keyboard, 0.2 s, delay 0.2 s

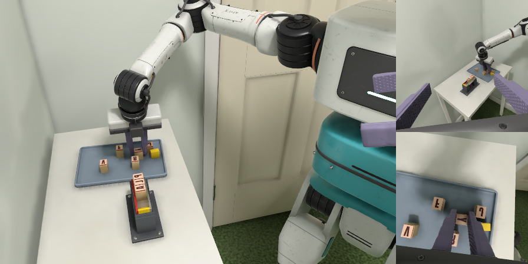R -168 581 783, -8 93 35, 97 0 23, 23. L 215 198 356, -82 37 43, 47 0 88, 128. Base. Camera 614, 0 55 83, 100 0 0

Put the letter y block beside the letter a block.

R> r33 q1 x23
